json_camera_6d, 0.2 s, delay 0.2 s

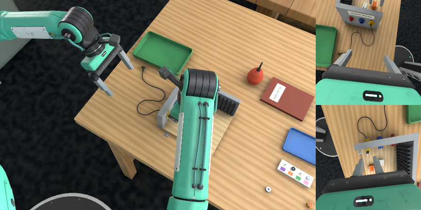R 63 28 866, -15 35 92, 52 -77 38, 30. L -118 -80 898, 46 62 64, -52 77 -37, 100. Camera 883, -2 -46 -89
{"right": {"position": [0.063, 0.028, 0.866], "rotation": [-0.841, -0.537, 0.070, 0.521, -0.766, 0.376], "gripper": 0.030}, "left": {"position": [-0.118, -0.080, 0.898], "rotation": [0.721, 0.167, -0.673, -0.522, 0.768, -0.370], "gripper": 0.100}}

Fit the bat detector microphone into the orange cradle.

{"right": {"position": [0.060, 0.027, 0.868], "rotation": [-0.842, -0.532, 0.089, 0.522, -0.762, 0.382], "gripper": 0.030}, "left": {"position": [-0.117, -0.080, 0.898], "rotation": [0.723, 0.167, -0.671, -0.522, 0.768, -0.371], "gripper": 0.100}}
